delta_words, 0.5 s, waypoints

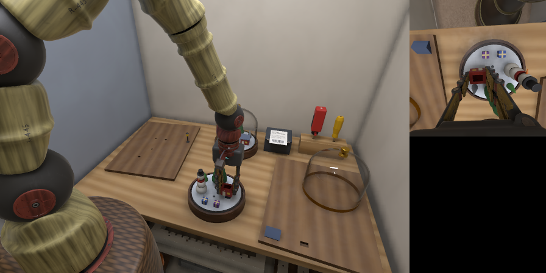R 58 580 572, 0 100 0, -94 0 34, 39. Base. Camera 668, -2 54 84, 100 3 0

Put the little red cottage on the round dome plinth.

R right 1 down 5 tipaway 0 close 10
